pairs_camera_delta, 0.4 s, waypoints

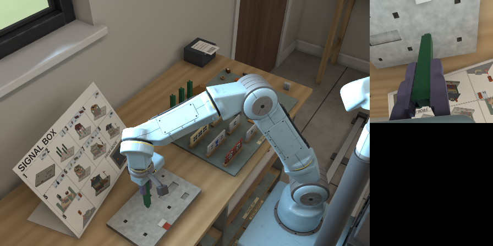R -118 194 1133, 1 74 68, -58 56 -59, 15. Base. Camera 1062, 0 -73 -68

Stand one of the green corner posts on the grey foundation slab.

position x=-6 y=+63 z=-38 rotation rx=-0.1 ry=+0.0 rz=-0.3 grip=-7
